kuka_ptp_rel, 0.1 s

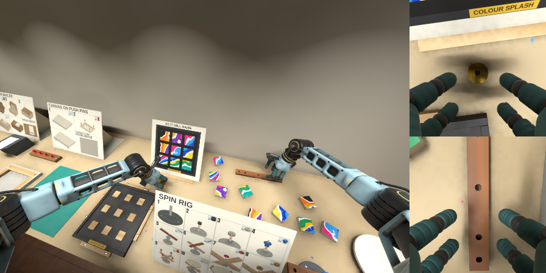R joints 51 50 -65 63 -96 69 -161, 536 -351 61, 6 23 -97, 98 -22 1, 42, tips 19 -29 131, 19 29 131, -19 29 131, -19 -30 131. L joints 52 55 -80 98 -121 60 -65, 487 238 55, 22 -9 -97, -40 -92 0, 43, tips 19 30 131, 19 -30 131, -19 -29 130, -19 30 131. Torso joints 792. Base. Head 0 43. Camera 137 0 697, 73 0 -68, 0 -100 0

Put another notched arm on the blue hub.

R: PTP_REL {A1 0.68, A2 -0.78, A3 -0.97, A4 -0.14, A5 -1.79, A6 0.50, A7 1.50}
L: GRIP(43.5)
